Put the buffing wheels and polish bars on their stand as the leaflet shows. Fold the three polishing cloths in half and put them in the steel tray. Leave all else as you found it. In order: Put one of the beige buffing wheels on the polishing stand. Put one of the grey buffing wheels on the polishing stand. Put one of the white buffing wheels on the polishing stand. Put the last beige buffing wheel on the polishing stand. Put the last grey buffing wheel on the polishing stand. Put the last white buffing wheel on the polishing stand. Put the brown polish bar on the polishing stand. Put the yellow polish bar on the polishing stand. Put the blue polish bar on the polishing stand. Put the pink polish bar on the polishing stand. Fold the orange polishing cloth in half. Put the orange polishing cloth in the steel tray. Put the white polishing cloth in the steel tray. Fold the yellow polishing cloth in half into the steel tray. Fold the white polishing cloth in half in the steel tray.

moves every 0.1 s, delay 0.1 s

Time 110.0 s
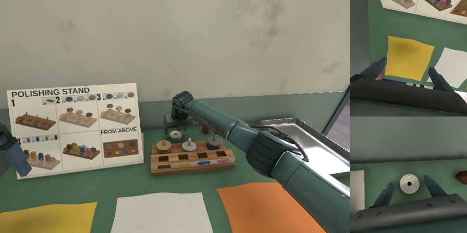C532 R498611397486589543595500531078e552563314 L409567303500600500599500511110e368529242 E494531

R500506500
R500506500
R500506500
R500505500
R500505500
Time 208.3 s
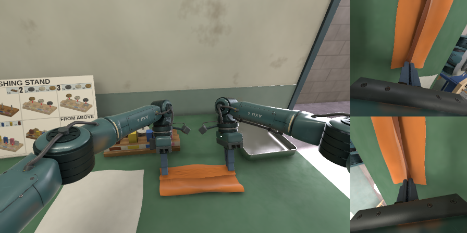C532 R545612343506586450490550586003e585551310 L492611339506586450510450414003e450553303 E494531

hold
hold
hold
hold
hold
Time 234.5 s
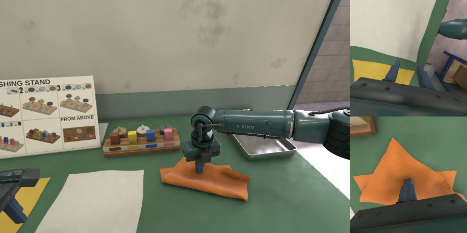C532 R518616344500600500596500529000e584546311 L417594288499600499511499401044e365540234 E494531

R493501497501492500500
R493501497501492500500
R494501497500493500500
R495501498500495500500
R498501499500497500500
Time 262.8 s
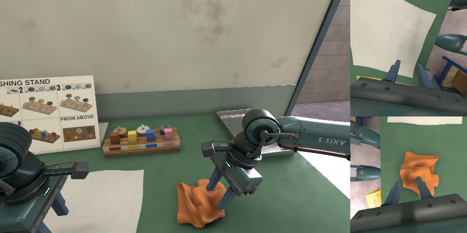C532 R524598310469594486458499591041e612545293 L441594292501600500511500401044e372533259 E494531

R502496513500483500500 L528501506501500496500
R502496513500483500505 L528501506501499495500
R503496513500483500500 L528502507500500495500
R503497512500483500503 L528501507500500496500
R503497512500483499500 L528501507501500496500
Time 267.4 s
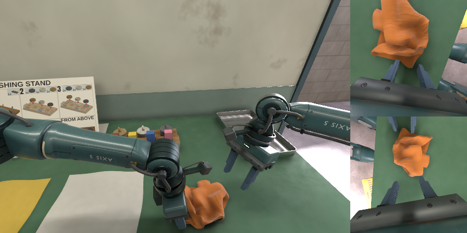C532 R541596321475596488458500591050e618545286 L504612307517598503511501401047e421542301 E494531

R507500489500518499500 L501506500
R507500489500517499500 L502506500
R505500491500514499500 L501504501
R503501494501510500500 L501503501
R502500497500505500500
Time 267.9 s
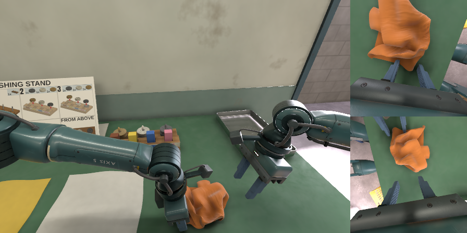C532 R544596316475597496486500599050e623544279 L505615307517598503511501401047e422543301 E494531

L500501500
hold
hold
hold
L500501500
L500502500
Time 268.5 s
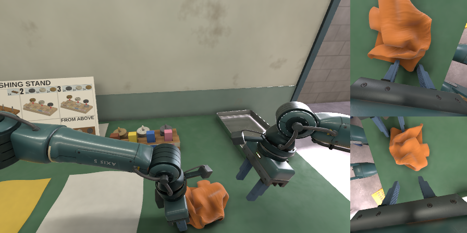C532 R544596315475597497489500599050e623544278 L505615307517598503511501401047e422543301 E494531

L500503500
L500503499
L500503499
L500503500500500500495
L500503500
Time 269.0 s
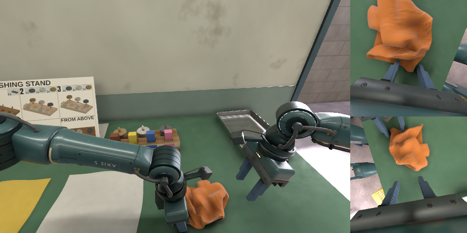C532 R544596315475597497489500599050e623544278 L505616307517598503511501401045e422544301 E494531

L500503499499500500500
hold
L500503499499500500495
hold
L500503498499500500495
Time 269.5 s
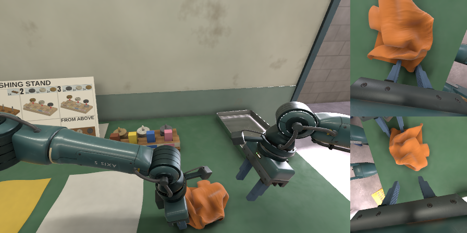C532 R544596315475597497489500599050e623544278 L505616308518598503512501401038e422544301 E494531

hold
hold
L500502498
L500502498499500500494
L500503498
L500503498499500500496
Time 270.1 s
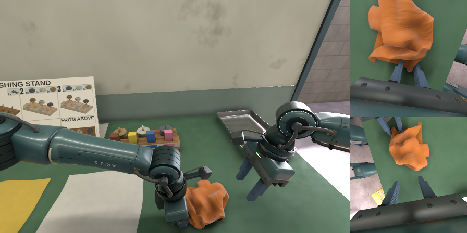C532 R544596315475597497489500599050e623544278 L505616307518598503512501401028e422544301 E494531

hold
L500503499499500500494
hold
L500503499499500500494
hold
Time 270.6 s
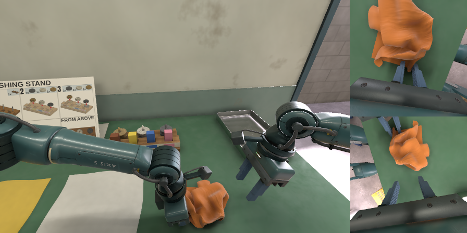C532 R544596315475597497489500599050e623544279 L505616307518598503512501401017e422544301 E494531

L500503500500500500492
L500502501500500500492
L500503502500500500495
L500503502500500500495
L501503501
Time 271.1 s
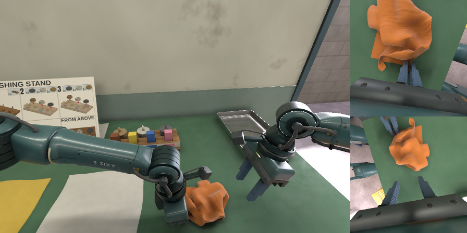C532 R544596315475597497489500599050e623544278 L504616307518598503512501401004e422544301 E494531

L501502500
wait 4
L499497500
L497492499
L495486499499500500500
L492481499
L491479499
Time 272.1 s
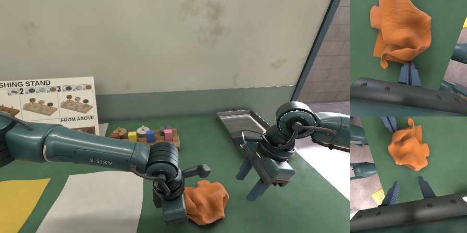C532 R544596315475597497489500599050e623544278 L503612307518598502512500401004e419541300 E494531

L490479498500500501500
L489479498499500504500
L488480498499500506500
L487481498499500506500
L486481498499500506500
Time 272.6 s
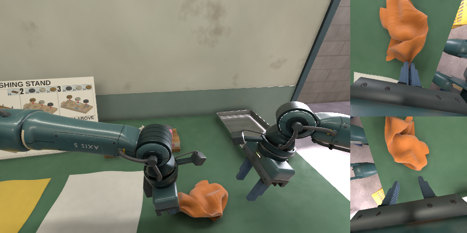C532 R544596315475597497489500599050e623544278 L497601306512599501512500401004e416534299 E494531

L485481497499500507500
L485481497499500507500
L485482497499500505500
L485482497500500504500
L483484497500500503500
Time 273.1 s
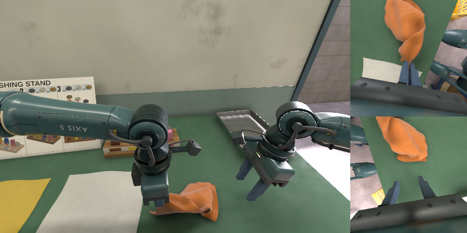C532 R544596315475597497489500599050e623544278 L489591304502600500512499401004e413527296 E494531

L483485497
L482486497
L483486496
L486489497
L490492498
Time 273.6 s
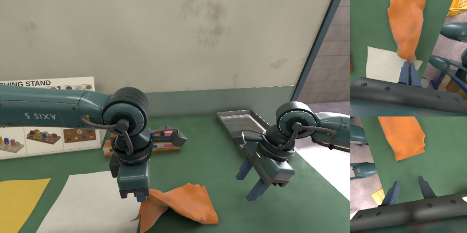C532 R544596315475597497489500599050e623544278 L480583302500600500512500401004e405524291 E494531

hold
hold
L500500500
hold
hold
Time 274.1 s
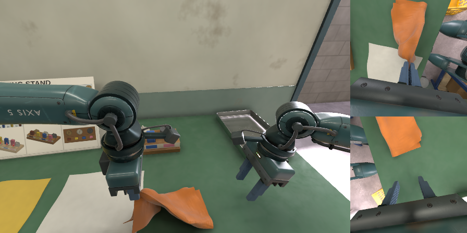C532 R544596315475597497489500599050e623544278 L478582302500600500512500401004e404523291 E494531

hold
hold
hold
hold
hold
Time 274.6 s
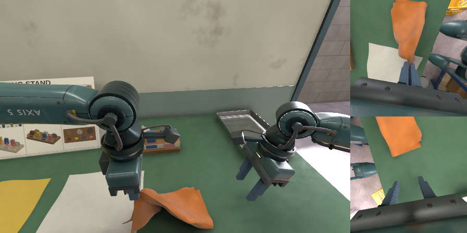C532 R544596315475597497489500599050e623544278 L478582302500600500512500401004e404523291 E494531

hold
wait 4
R494503497
R487506494501500500497
R480509490
R475511487500500500494
